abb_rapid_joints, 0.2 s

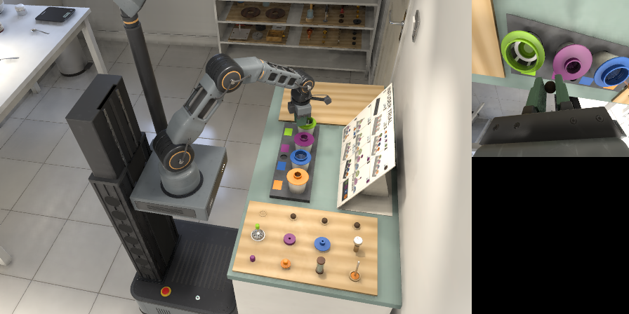R joints -42 38 87 -1 56 18, 448 345 141, 1 -1 -100, 41 -91 1, 19. Torso joints 480. Base. Camera 566 -885 1268, -21 65 -73, 97 23 -8
MoveAbsJ [-41.9,37.9,86.5,-0.8,55.6,18.3], vmax, fine, tool0;
g_MoveTo 18.9;
Set_torso [480.0];
Set_base [0.0,0.0,0.0];

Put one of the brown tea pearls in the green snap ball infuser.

MoveAbsJ [-43.8,44.5,74.8,-0.6,60.6,19.2], vmax, fine, tool0;
g_MoveTo 16.8;
Set_base [-0.2,0.0,0.0];
